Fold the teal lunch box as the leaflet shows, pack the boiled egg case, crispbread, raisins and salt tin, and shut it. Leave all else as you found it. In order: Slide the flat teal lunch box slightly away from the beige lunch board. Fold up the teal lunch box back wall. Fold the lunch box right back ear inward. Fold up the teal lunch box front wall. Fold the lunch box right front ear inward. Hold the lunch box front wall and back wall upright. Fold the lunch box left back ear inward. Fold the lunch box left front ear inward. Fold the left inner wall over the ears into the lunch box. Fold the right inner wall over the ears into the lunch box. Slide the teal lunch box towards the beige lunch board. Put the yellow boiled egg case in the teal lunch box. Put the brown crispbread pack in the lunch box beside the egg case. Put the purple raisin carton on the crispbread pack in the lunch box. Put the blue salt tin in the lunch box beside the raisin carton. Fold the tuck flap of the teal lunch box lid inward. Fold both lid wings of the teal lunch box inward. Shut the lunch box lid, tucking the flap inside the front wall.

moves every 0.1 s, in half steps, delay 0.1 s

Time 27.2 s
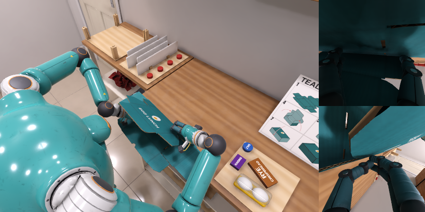C550 R512677368447554565442421520000t500495643i512502646m488502646e506682277 L481691399579555527464506593126t500576645i512425646m488426647e399632442

R546480536499500527500
R549488535496502524500 Lt500497501i500505501
R552494533495504520500t500500501
R554504527493506516500
R556518517493506510500i500499500
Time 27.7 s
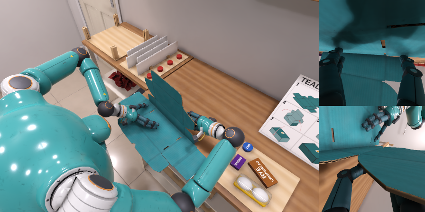C550 R524672378436541565463410521000t500493643i512503646m488503646e513675290 L481691399579555527464506593126t500575645i512426646m488426647e399632442

R555528511493506507500m500499500 Lt500497502i500504502
R554528510490506507500i500499499
R552528503492504503500i500499499
R548530487493504496500t500501500
R536534471490504490500
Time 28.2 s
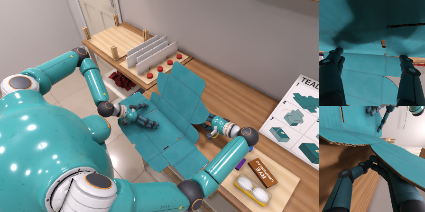C550 R539678380436541565471409529000t500494644i512503646m488503646e519666296 L481691399579555527464506593126t500575646i512427647m488426647e399632442

R522536460488506489500
R510530466491506492500m500498499 Li500503501
R504514484
Lt500498500
hold
